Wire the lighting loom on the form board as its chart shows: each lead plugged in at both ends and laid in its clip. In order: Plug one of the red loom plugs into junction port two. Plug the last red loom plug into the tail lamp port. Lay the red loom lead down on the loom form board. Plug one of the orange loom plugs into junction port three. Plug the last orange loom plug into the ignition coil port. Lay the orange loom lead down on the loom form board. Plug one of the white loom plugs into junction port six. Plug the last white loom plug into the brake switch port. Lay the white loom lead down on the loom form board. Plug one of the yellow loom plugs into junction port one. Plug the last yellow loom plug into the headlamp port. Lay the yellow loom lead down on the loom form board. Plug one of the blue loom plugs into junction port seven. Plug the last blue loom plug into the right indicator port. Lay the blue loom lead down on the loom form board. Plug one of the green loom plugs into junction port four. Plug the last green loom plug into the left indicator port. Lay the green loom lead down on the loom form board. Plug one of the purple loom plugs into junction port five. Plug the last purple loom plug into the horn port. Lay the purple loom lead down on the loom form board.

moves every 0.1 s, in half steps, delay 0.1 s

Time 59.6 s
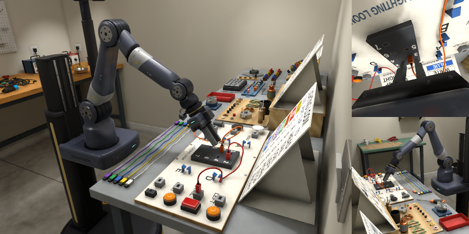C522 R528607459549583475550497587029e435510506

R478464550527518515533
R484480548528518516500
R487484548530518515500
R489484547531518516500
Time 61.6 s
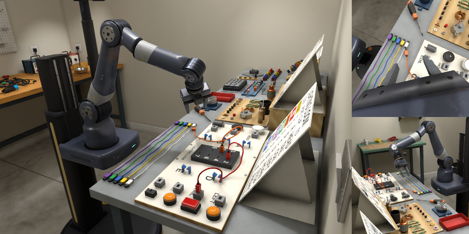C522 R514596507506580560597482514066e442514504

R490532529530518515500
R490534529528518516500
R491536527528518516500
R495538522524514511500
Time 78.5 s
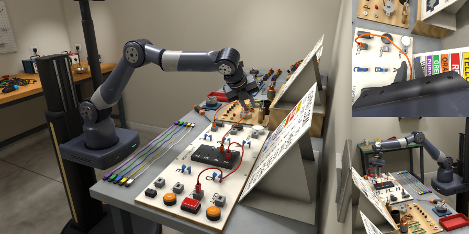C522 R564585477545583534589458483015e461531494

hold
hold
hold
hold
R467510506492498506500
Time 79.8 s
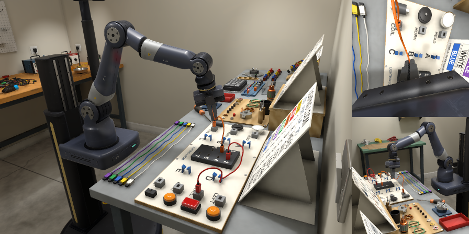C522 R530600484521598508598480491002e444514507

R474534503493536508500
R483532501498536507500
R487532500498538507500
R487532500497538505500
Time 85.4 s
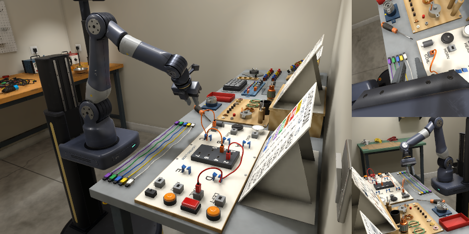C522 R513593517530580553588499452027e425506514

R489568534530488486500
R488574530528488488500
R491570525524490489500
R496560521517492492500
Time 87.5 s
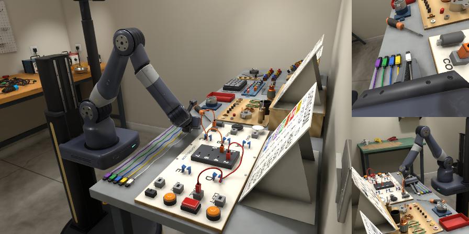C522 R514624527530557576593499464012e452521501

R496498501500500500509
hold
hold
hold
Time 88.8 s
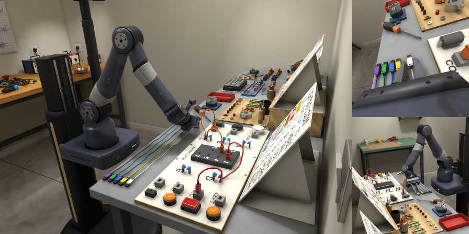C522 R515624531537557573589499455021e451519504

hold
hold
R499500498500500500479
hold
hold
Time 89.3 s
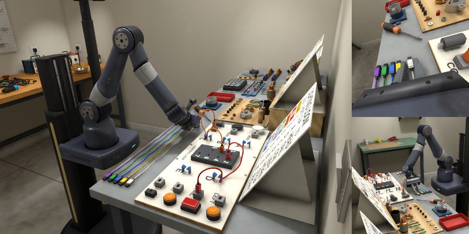C522 R515624531537557573589499455019e451519505

hold
hold
hold
R497468500492494496500
R496436498482488494500
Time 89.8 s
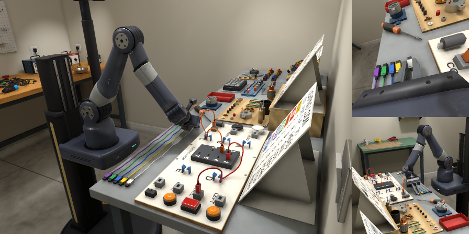C522 R515624531537557573590499456013e451519504

R496418495477484493500
R497414492474480493500
R498414491473478491500
R498412488471478490500
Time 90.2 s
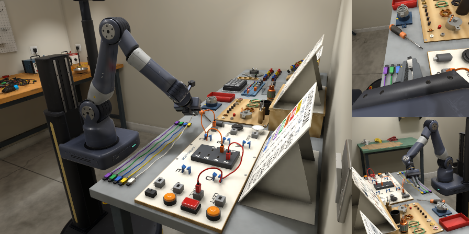C522 R515604530531570565595485471013e435509512

R497416487473480491500
R498422484473480491500
R499428476471478492500
R500436467471478492500
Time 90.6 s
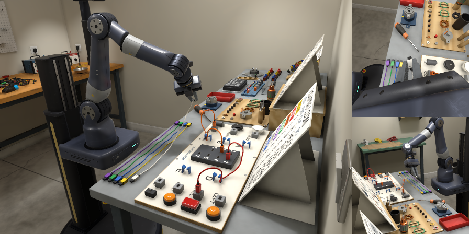C522 R514588527527579554596475488013e426506516

R501448456473480491500
R502456448473480491500
R503466439471480492500
R503472429470478491500
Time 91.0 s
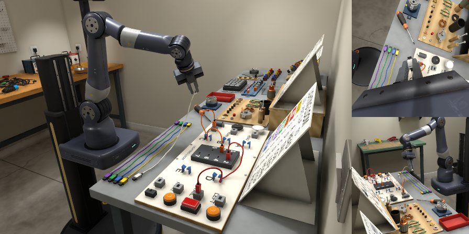C522 R515577515525589538594468512013e422505517

R501484420473480491500
R503492413473480491500
R505496409470480491500
R506496404470480491500
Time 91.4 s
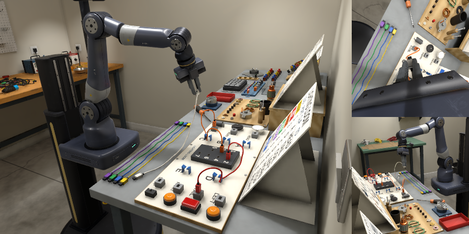C522 R516574499526593525589467531013e423505515

R504496405471480492500
R505496407471480492500
R505498409470480491500
R505500409470478491500
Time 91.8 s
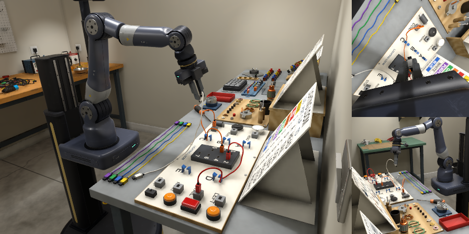C522 R518574476531595506579471554013e425506511

R504508418470478491500
R504520425470480491500
R503536439471480490500
R503548452473480491500
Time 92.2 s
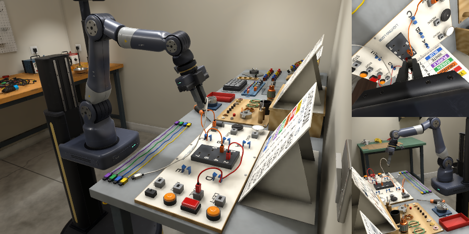C522 R519578460537592491567480571013e426507508

R503562462471480492500
R503572472470480491500
R503580478471480490500
R502578480475482491500
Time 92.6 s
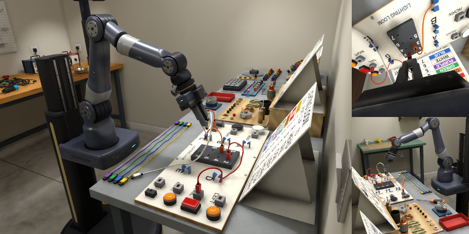C522 R520591453545587479556491582013e427507507

R502576486481486495500
R499566493488492497500
R499554498
R497538500499500498500
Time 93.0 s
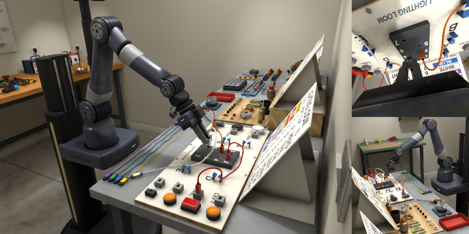C522 R521608451550582472549500587013e434510503

R497520500
hold
hold
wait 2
R500502500
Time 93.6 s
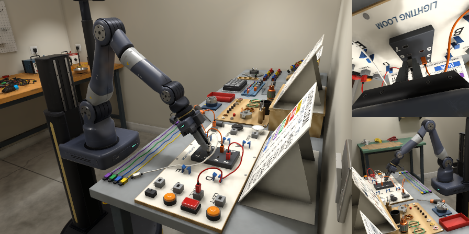C522 R521611451550582472549500587013e435511502

R498508501
R498512501
R498512501
R500516500
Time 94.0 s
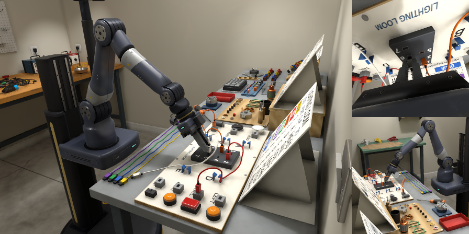C522 R521613451550582472549500587013e436511502

R500516500
R500514500
hold
hold
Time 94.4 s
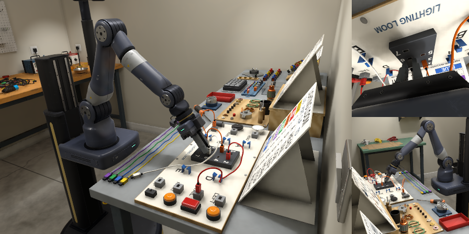C522 R521614451551582472549500587013e436512501

R502516499
R502520499
R503524498
R505524496
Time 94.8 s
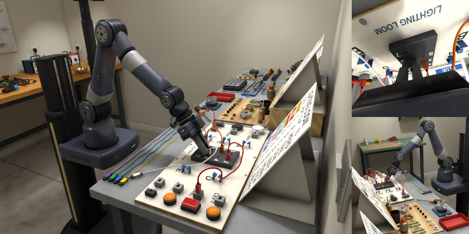C522 R521616451551582472549500587013e437512501

R505524496
hold
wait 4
R502514499
R500504500
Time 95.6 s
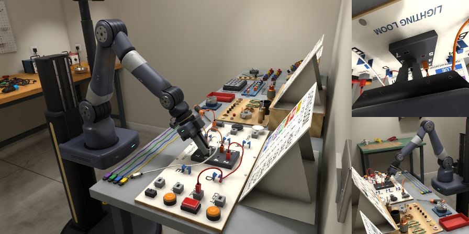C522 R521616451551581472549500587013e437512501

R500500500
R500496500
hold
hold
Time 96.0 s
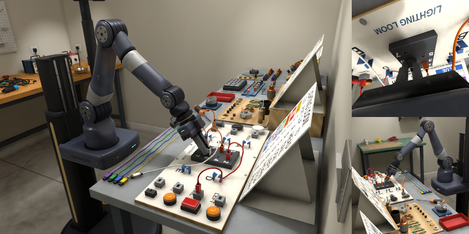C522 R521616451550582472549500587013e437512501

R500496500499500498510
hold
hold
hold
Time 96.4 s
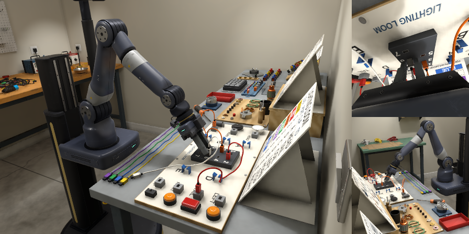C522 R521615451550582472549500587023e437512501

R491486505
R476458511
R460438514501496507540
R448436508501490517540
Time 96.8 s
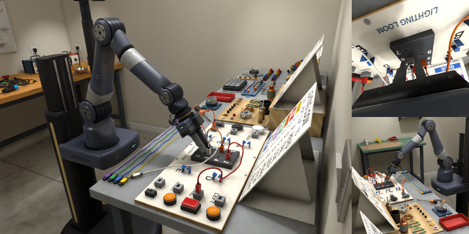C522 R519611452550582472549500587023e433510504

R446448499500486526540
R450464491498484530500
R453478486498482532500
R456484484499482534500
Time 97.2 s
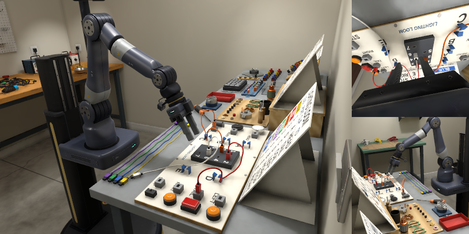C522 R508600452538589475539508591053e424506508

R457484481499484534500
R457486481498484532500
R455484482498482532500
R456484484499482534500
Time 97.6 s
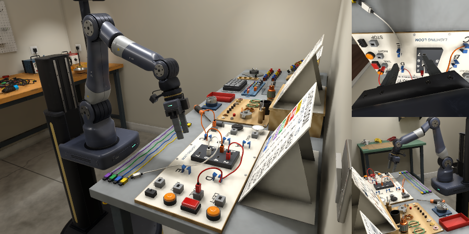C522 R497596448516596478522518596066e425507506

R456482484499484534500
R457482481498484532500
R457484481498482532500
R458488482499482534500
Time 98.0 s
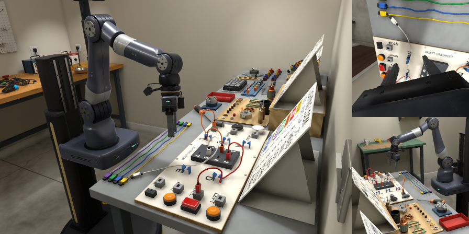C522 R489593444497597478506523597066e426507505

R459492484499484534500
R460496485498482532500
R462502487498482532500
R463506486498482532500
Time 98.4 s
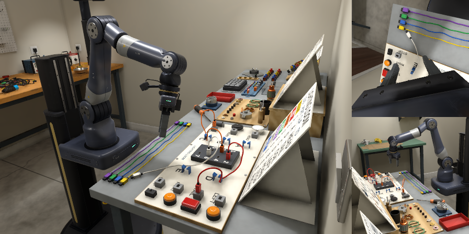C522 R480591441476594475487523596066e429509503

R466512486499484534500
R467518490499484534500
R469524489498482532500
R470528491498482532500
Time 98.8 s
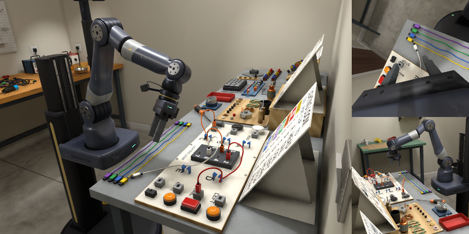C522 R472595438455583468467518593066e435512500

R471530492498482532500
R473530491498482532500
R473532491499484531500
R474534493499484531500
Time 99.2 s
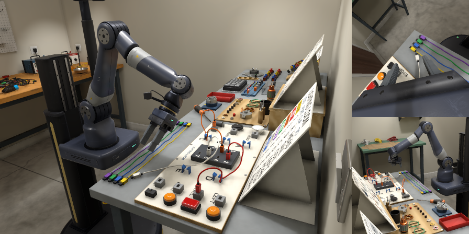C522 R466601436441570460452509587066e442515498

R478538492498486527500
R483544491498488520500
R488536494499494511500
R493516498501498504500
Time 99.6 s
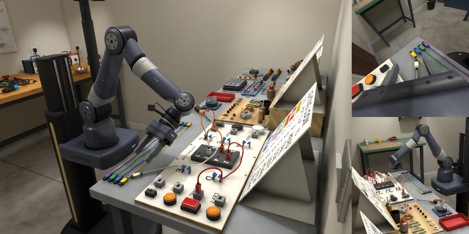C522 R462609434434559453443501582066e447519495

hold
hold
hold
hold
R493508501499508498460
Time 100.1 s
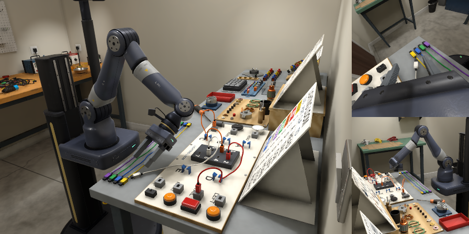C522 R462611434433558453442500582066e448520494

R488518502500514500460
R487524500500518500460
R490524500500518500500
R487524500500518500500
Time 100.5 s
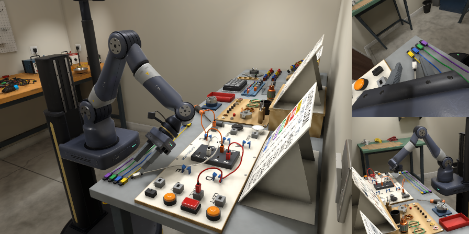C522 R460615434429558459450500587045e450523492

R487522500500516500500
R488522502500512500500
R490524500500510500500
R492524499
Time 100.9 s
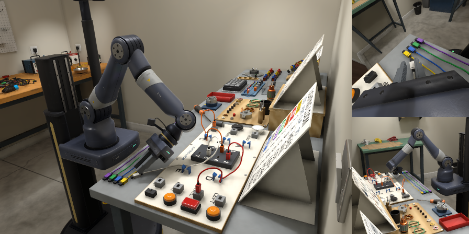C522 R458620434425557468460500592023e453527488

R494520499
R497512500
hold
hold
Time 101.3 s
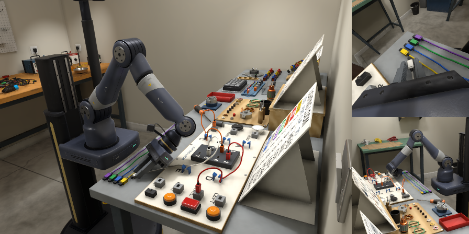C522 R457624433424557469463500593023e454529485

R498498501499500498477
hold
hold
hold
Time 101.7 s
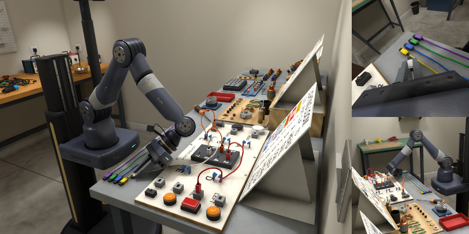C522 R457624433424558469463500593014e454529486

hold
hold
R500466500501504492500
R501434502501508482500
R503418500499512473500
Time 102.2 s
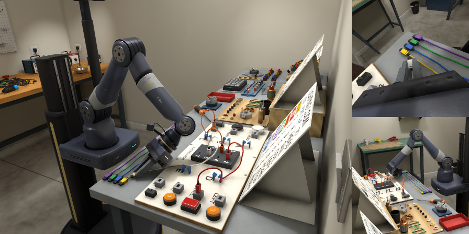C522 R457622433425559470464501593013e452527486

R504414499497516467500
R506414498498516466500
R507416499498516466500
R507416499498516466500
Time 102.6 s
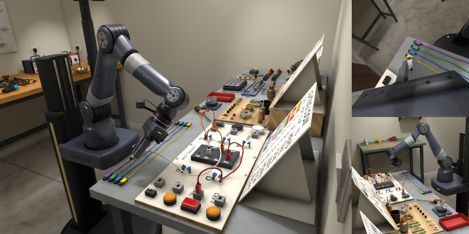C522 R458603433438575476475509596013e438515493

R506414498497516464500
R508414497497516464500
R510414497497516467500
R510414497497514467500
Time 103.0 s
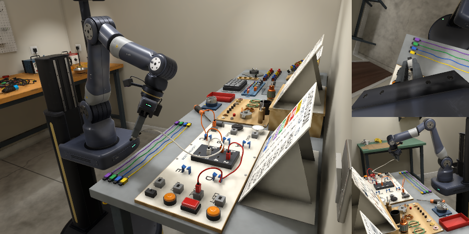C522 R460582433461590482492516598013e424508501

R512418493497514464500
R519432479498516466500
R531448465498516466500
R542474449498516466500
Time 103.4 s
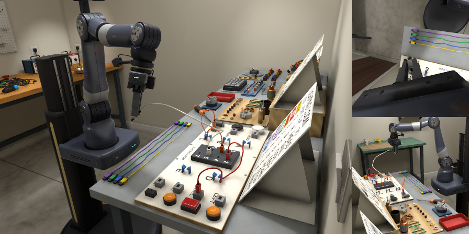C522 R464566430483597483508518598013e419506503

R545496444497516464500
R536526456497516464500
R526550472497516464500
R516572485497514464500
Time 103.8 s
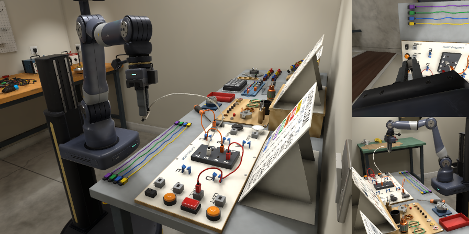C522 R473567419507598483524515596013e419507498

R512586493496514462500
R509586498495516465500
R506586498497516464500
R509584498498514466500
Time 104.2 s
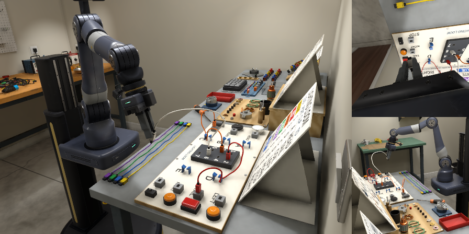C522 R476585417531593478538509592013e416506499

R508582497498514468500
R503578498499512476500
R502572499498508484500
R500560500498504491500
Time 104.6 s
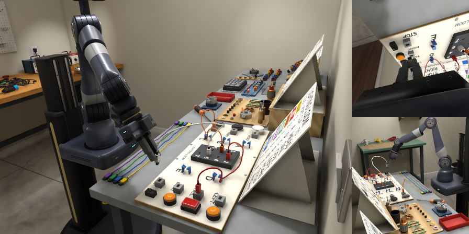C522 R477601416546585474547501588013e416508496

R498542501
R498522501
hold
hold
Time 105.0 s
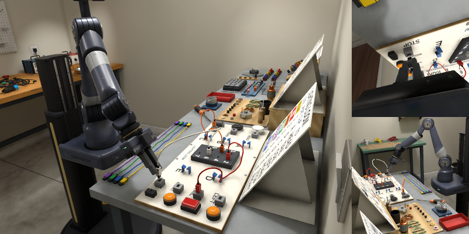C522 R478611416549583472549500587013e418510491

hold
hold
R500504500
R500510500502500499500
